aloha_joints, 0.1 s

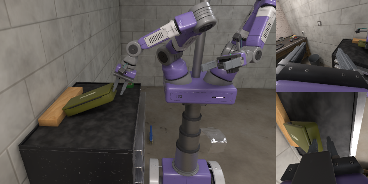R joints -41 63 -107 136 67 40 79, 257 -431 133, 0 -38 -92, 1 92 -38, 30. L joints -23 13 -13 145 131 56 -12, 405 -37 306, 58 -81 -7, -78 -53 -33, 94. Torso joints 346. Camera 1139 -278 536, -91 -6 -42, -6 100 0
[-0.406, 0.232, -0.222, 2.531, 2.280, 0.983, -0.206, 1.00, -0.717, 1.098, -1.873, 2.380, 1.162, 0.693, 1.387, 0.32, 0.346]

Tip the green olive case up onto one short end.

[-0.412, 0.237, -0.219, 2.527, 2.289, 0.978, -0.208, 1.00, -0.714, 1.096, -1.966, 2.317, 1.092, 0.721, 1.399, 0.35, 0.345]
